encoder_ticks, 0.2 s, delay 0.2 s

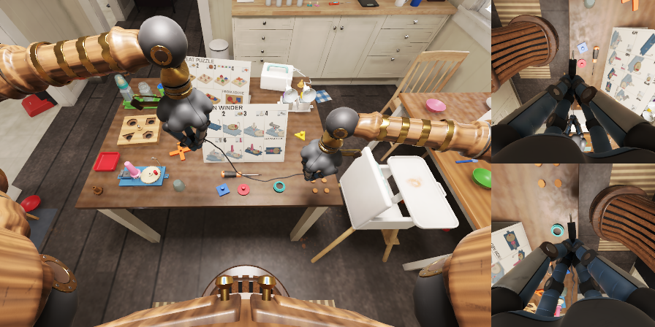R joints 63 82 -109 131 71 -78 -64, 496 -241 251, 1 4 -100, -70 71 2, 0, tips 0 -9 181, 8 -1 183, -1 9 183, -10 -1 183. L joints 49 88 -81 133 -86 98 131, 492 144 457, 1 0 -100, 70 72 0, 0, tips 0 8 183, 12 -3 184, -1 -7 182, -12 1 182. Torso joints 592. Base. Head 0 57. Camera 107 -1 942, 54 0 -84, 0 -100 0
2769,2985,802,3534,2859,1158,1315,0,0,-9,181,8,-1,183,-1,9,183,-10,-1,183,2600,3052,1126,3565,1073,3158,3535,0,0,8,183,12,-3,184,-1,-7,182,-12,1,182,592,0,0,2048,2048,2699

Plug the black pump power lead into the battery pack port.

2795,3079,932,3586,3014,1106,1306,0,0,22,160,-38,0,150,0,-39,149,35,0,150,2721,3076,1106,3592,1080,3127,3443,0,0,-13,172,-18,0,168,0,18,169,13,0,167,587,0,0,2048,2047,2700
